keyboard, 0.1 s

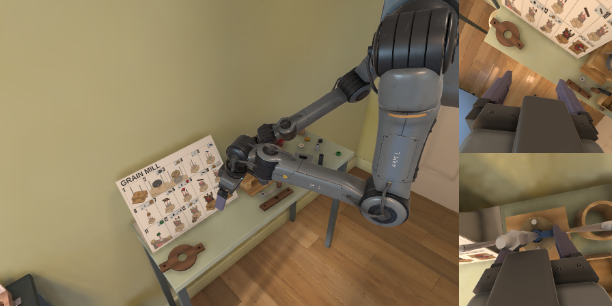R 18 788 1025, -36 83 43, 77 0 64, 70. L -64 659 664, -28 95 16, 48 0 88, 94. Base. Camera 908, -5 59 80, 100 9 0

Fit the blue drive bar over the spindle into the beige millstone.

R> z15
